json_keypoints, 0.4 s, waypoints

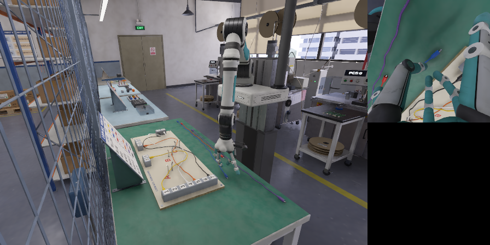R 352 261 870, 0 0 -100, 94 -33 0, 20, tips 0 -18 146, 112 -37 130, 11 14 146, -11 15 147, -112 -37 129. Base. Camera 883 987 1443, -36 -86 -36, -92 40 -4
{"arm": {"points": [351.9, 261.1, 990.0, 333.2, 267.3, 869.9, 371.4, 253.7, 870.1], "thumb": [0.0, -18.3, 146.5], "index": [111.7, -36.6, 130.2], "middle": [10.8, 14.5, 146.3], "ring": [-10.6, 15.0, 146.5], "little": [-112.5, -36.6, 129.1]}, "base": [0.0, 0.0, 0.000]}

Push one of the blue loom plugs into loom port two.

{"arm": {"points": [349.1, 260.7, 986.6, 330.1, 267.1, 866.6, 368.3, 253.5, 866.6], "thumb": [0.0, -18.4, 146.5], "index": [112.9, -36.9, 128.9], "middle": [10.8, 14.6, 146.3], "ring": [-10.6, 15.1, 146.5], "little": [-112.8, -37.1, 128.7]}, "base": [-0.1, 0.1, 0.000]}
